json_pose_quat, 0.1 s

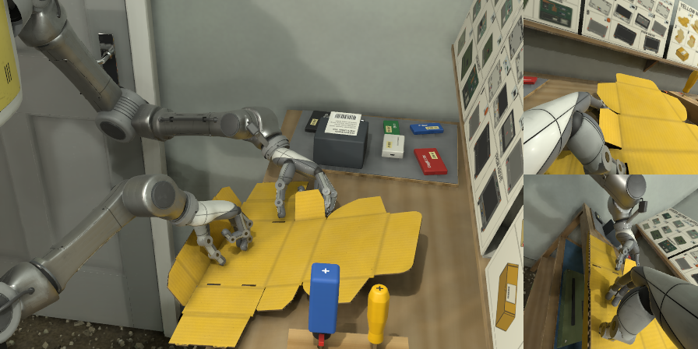R 542 69 19, 32 -2 -95, 58 79 18, 39, tips 14 23 135, 26 81 136, 7 77 135, -10 43 71. L 671 199 40, 10 -74 -66, -100 -6 -8, 73, tips 11 -5 134, 25 -95 135, 7 -94 135, -11 -43 73. Base. Camera 809 -995 880, -16 83 -53, 98 18 -1
{"right": {"position": [0.542, 0.069, 0.019], "rotation": [0.158, 0.320, 0.933, 0.043], "gripper": 0.039, "thumb": [0.014, 0.023, 0.135], "index": [0.026, 0.081, 0.136], "middle": [0.007, 0.077, 0.135], "ring": [-0.010, 0.043, 0.071]}, "left": {"position": [0.671, 0.199, 0.040], "rotation": [0.256, 0.653, -0.636, 0.323], "gripper": 0.073, "thumb": [0.011, -0.005, 0.134], "index": [0.025, -0.095, 0.135], "middle": [0.007, -0.094, 0.135], "ring": [-0.011, -0.043, 0.073]}, "base": [0.000, 0.000, 0.000]}

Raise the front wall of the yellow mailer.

{"right": {"position": [0.547, 0.069, 0.012], "rotation": [0.102, 0.324, 0.940, 0.031], "gripper": 0.022, "thumb": [0.015, 0.030, 0.134], "index": [0.026, 0.077, 0.135], "middle": [0.007, 0.076, 0.135]}, "left": {"position": [0.673, 0.197, 0.030], "rotation": [0.218, 0.631, -0.648, 0.365], "gripper": 0.064, "thumb": [0.012, -0.014, 0.134], "index": [0.025, -0.091, 0.135], "middle": [0.007, -0.090, 0.135], "ring": [-0.011, -0.044, 0.071]}}
